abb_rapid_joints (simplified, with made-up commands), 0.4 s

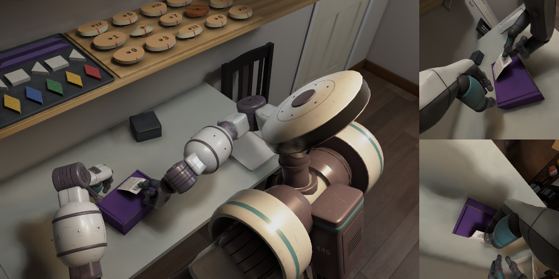R joints 87 24 -91 124 31 -87 -79, 588 95 934, 93 11 -34, -35 18 -92, 0, tips 21 47 153, 25 64 155, 9 55 83. L joints 48 39 -17 109 69 -83 -41, 672 222 948, 17 2 -99, -32 95 -4, 18, tips 21 -39 153, 30 -77 155, 6 -77 155. Torso joints 491. Base. Camera -151 662 2087, 45 -56 -69, -73 -67 7
T_ROB_R: MoveAbsJ [86.8,23.6,-91.2,124.2,30.9,-87.3,-79.2], v10, fine, tool0;
T_ROB_R: g_MoveTo 0.0;
T_ROB_R: Set_thumb [21.2,46.8,152.9];
T_ROB_R: Set_index [25.1,63.6,154.8];
T_ROB_R: Set_middle [8.7,54.6,83.0];
T_ROB_L: MoveAbsJ [48.1,39.0,-17.3,109.4,69.1,-82.9,-41.4], v10, fine, tool0;
T_ROB_L: g_MoveTo 18.2;
T_ROB_L: Set_thumb [21.2,-38.6,153.4];
T_ROB_L: Set_index [29.7,-77.1,154.6];
T_ROB_L: Set_middle [6.1,-77.3,154.8];
Set_torso [491.4];
Set_base [0.0,0.0,0.0];

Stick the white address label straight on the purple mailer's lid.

T_ROB_R: MoveAbsJ [86.4,23.6,-91.6,123.9,30.3,-86.9,-79.1], v20, fine, tool0;
T_ROB_R: g_MoveTo 0.2;
T_ROB_R: Set_thumb [22.5,50.8,151.9];
T_ROB_R: Set_index [25.9,60.8,153.6];
T_ROB_R: Set_middle [8.7,54.6,82.8];
T_ROB_L: g_MoveTo 17.9;
T_ROB_L: Set_thumb [21.2,-38.7,152.8];
T_ROB_L: Set_index [29.7,-77.2,154.6];
T_ROB_L: Set_middle [6.1,-77.3,154.9];
